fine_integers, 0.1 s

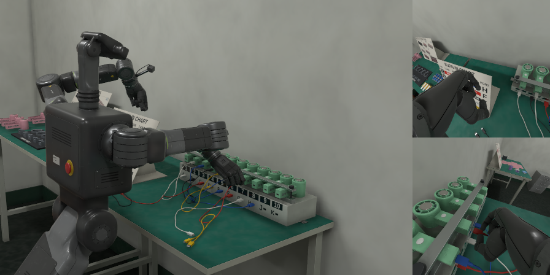R 591 -44 100, 43 -2 -90, 0 -100 2, 2, tips 18 34 106, 18 58 108, 7 45 65, -10 42 58, -21 40 53. L 473 427 321, 14 -26 -96, -65 -75 10, 13, tips 17 -27 107, 17 -67 108, 7 -43 74, -10 -40 66, -22 -40 59. Base. Camera -710 -1482 776, 60 76 -25, 79 -62 1
59078,-4378,9991,30393,31,6946,231,1809,3398,10608,1835,5773,10772,653,4485,6488,-1006,4220,5847,-2128,4047,5303,47314,42700,32112,27494,-10027,3361,1342,1681,-2693,10656,1714,-6746,10789,652,-4323,7431,-994,-4007,6589,-2156,-3955,5912,0,0,0

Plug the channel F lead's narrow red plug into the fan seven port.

59451,-4403,9965,30399,97,6853,0,1826,3763,10487,1837,5453,10584,653,4489,6455,-1018,4230,5782,-2092,4047,5316,47312,42701,32079,27494,-10023,3357,1349,1643,-2687,10646,1692,-6741,10781,652,-4350,7393,-997,-4000,6572,-2134,-3955,5882,-7,-12,-1
